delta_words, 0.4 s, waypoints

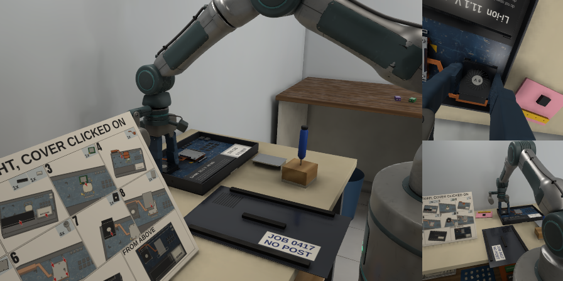R -147 444 955, -2 100 -5, -51 -6 -86, 57. Base. Camera 471, 0 35 94, 100 1 0

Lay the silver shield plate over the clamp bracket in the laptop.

R down 1 tipaway 0 open 15 B500499500
